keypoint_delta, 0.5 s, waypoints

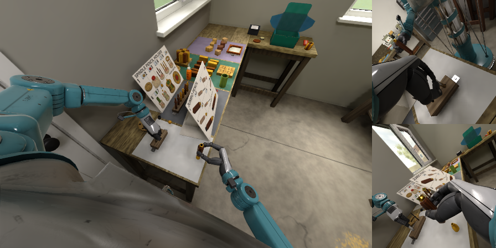R 66 521 257, -89 14 44, 44 -2 90, 17, tips 15 29 124, 23 61 125, 6 62 125. L -160 597 363, 0 100 0, -79 0 62, 2, tips 19 -34 106, 19 -57 108, 7 -45 62. Base. Head 25 53. Camera 668, 0 80 60, 100 0 0

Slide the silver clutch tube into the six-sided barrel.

R462541486513507527503508499t502522493i499488496m500490496 L500428500503500497495500503t500496498i501506497m500500500 B500500500 E499500
